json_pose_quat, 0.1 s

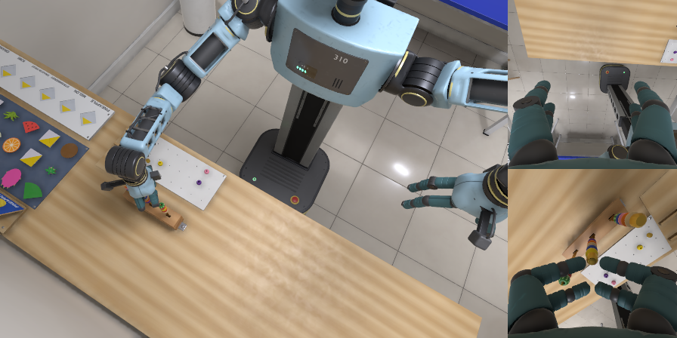R 579 -284 170, 0 0 -100, -72 -70 0, 15, tips 19 -15 110, 19 16 110, -19 11 108, -19 -11 107. L 405 341 518, 0 0 -100, 0 -100 0, 112, tips 19 66 131, 19 -66 131, -19 -66 131, -19 66 131. Base. Camera 716 68 1078, -36 -12 -93, -47 88 6
{"right": {"position": [0.579, -0.284, 0.170], "rotation": [0.002, 0.922, -0.388, 0.001], "gripper": 0.015, "thumb": [0.019, -0.015, 0.110], "index": [0.019, 0.016, 0.110], "middle": [-0.019, 0.011, 0.108], "ring": [-0.019, -0.011, 0.107]}, "left": {"position": [0.405, 0.341, 0.518], "rotation": [0.001, 1.000, 0.001, -0.001], "gripper": 0.112, "thumb": [0.019, 0.066, 0.131], "index": [0.019, -0.066, 0.131], "middle": [-0.019, -0.066, 0.131], "ring": [-0.019, 0.066, 0.131]}, "base": [0.000, 0.000, 0.000]}

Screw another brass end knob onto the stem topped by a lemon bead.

{"right": {"position": [0.575, -0.293, 0.170], "rotation": [0.002, 0.989, -0.145, 0.001], "gripper": 0.020, "thumb": [0.019, -0.018, 0.109], "index": [0.019, 0.018, 0.109], "middle": [-0.019, 0.017, 0.108], "ring": [-0.019, -0.017, 0.108]}, "left": {"position": [0.405, 0.342, 0.518]}}
